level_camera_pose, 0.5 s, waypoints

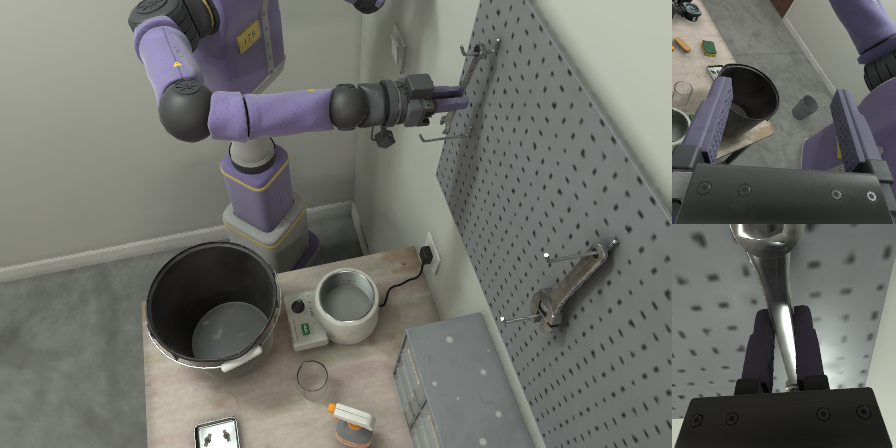R 185 604 601, 97 12 22, -22 0 97, 13. L 44 566 825, -46 13 -88, -83 -42 38, 68. Camera 1321, 0 85 53, 100 0 0
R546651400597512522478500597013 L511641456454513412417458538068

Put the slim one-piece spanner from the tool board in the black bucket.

R532646397583552519478499598000
